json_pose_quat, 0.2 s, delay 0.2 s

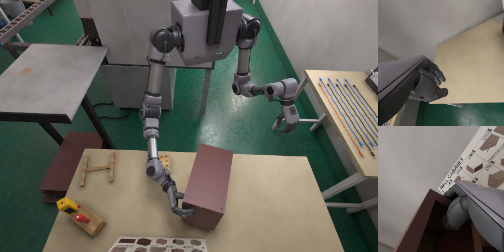R 665 -295 1013, 62 78 9, 78 -62 -2, 10, tips 2 30 122, 21 54 123, 5 56 123, -12 57 121, -31 59 109. L 463 277 1065, 0 -1 -100, -100 -1 0, 16, tips 15 -31 124, 22 -62 125, 5 -62 125, -12 -63 122, -32 -64 110. Base. Camera 850 -413 1855, -56 24 -79, 35 94 3
{"right": {"position": [0.665, -0.295, 1.013], "rotation": [0.328, -0.612, -0.287, -0.660], "gripper": 0.010, "thumb": [0.002, 0.030, 0.122], "index": [0.021, 0.054, 0.123], "middle": [0.005, 0.056, 0.123], "ring": [-0.012, 0.057, 0.121], "little": [-0.031, 0.059, 0.109]}, "left": {"position": [0.463, 0.277, 1.065], "rotation": [0.006, 0.710, -0.705, 0.003], "gripper": 0.016, "thumb": [0.015, -0.031, 0.124], "index": [0.022, -0.062, 0.125], "middle": [0.005, -0.062, 0.125], "ring": [-0.012, -0.063, 0.122], "little": [-0.032, -0.064, 0.110]}, "base": [0.000, 0.000, 0.000]}

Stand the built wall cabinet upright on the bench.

{"right": {"position": [0.670, -0.295, 1.003], "rotation": [0.341, -0.616, -0.281, -0.653], "gripper": 0.000, "thumb": [0.020, 0.086, 0.088], "index": [0.019, 0.025, 0.105], "middle": [0.005, 0.043, 0.116], "ring": [-0.011, 0.047, 0.117], "little": [-0.029, 0.057, 0.109]}, "left": {"position": [0.463, 0.278, 1.066], "gripper": 0.017, "thumb": [0.015, -0.030, 0.125], "index": [0.021, -0.062, 0.126], "middle": [0.005, -0.062, 0.126], "ring": [-0.013, -0.063, 0.122], "little": [-0.031, -0.064, 0.110]}}
